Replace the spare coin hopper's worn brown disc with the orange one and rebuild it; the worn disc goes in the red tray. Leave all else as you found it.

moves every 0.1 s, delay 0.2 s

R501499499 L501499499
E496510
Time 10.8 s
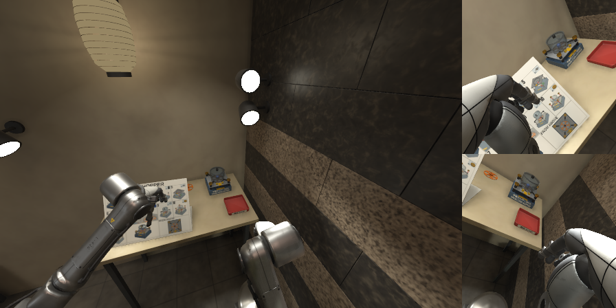C527 R527638332500600500500500600104t509490633i525612635m507613635r489613631e547652254 L425626363500600500500500400104t509510633i525388635m506387635r489387631e388626276 E501527

E486535
E473568
E462593
E459601
E465586
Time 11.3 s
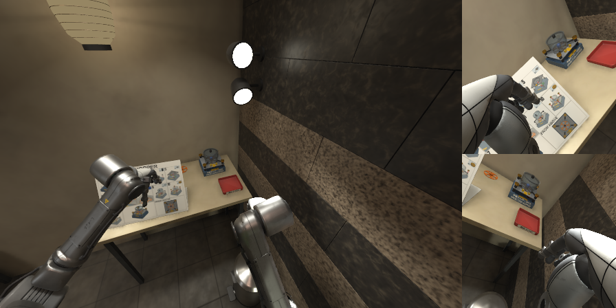C537 R521634334500600500494500600104t509490633i525612635m507613635r489613631e545648258 L417622359500600500506500400104t509510633i525388635m506387635r489387631e385622269 E497537

E478555
hold
hold
hold
hold
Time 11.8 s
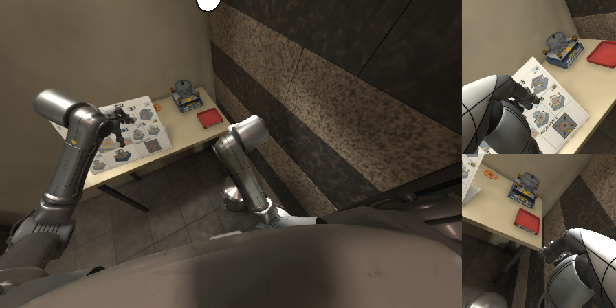C557 R505627340500600500480500598104t509490633i525612635m507613635r489613631e540641268 L399615349500600500520500402104t509510633i525388635m506387635r489387631e380615257 E489557

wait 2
E500497
E502482
E505460
E507445
E507451
hold
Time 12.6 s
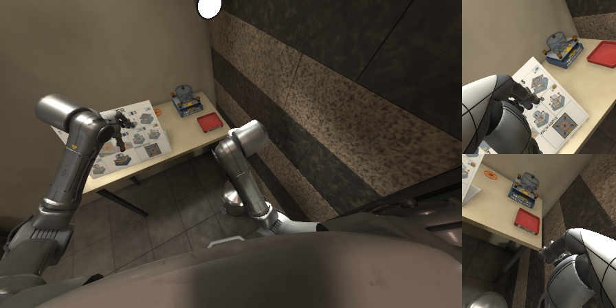C554 R506628339500600500480500598104t509490633i525612635m507613635r489613631e540642267 L400616349500600500520500402104t509510633i525388635m506387635r489387631e380616256 E489554

hold
hold
hold
hold
hold
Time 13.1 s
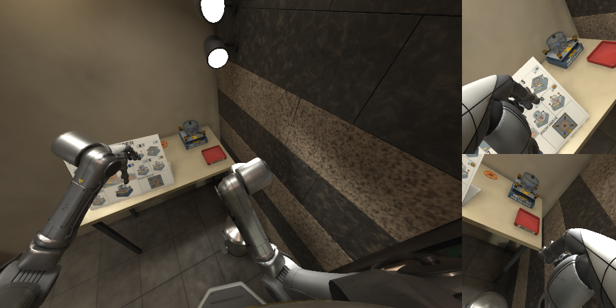C544 R508631337500600500483500598104t509490633i525612635m507613635r489613631e541646264 L402619349500600500517500402104t509510633i525388635m506387635r489387631e381619257 E490544

hold
L502498500
L504495503502501502500
L507489509504503505500
L510483516505504508500e497488517
L514476522508506511500e496482523
L518469527510507515500e496479527
L523461531513509518500e497474532
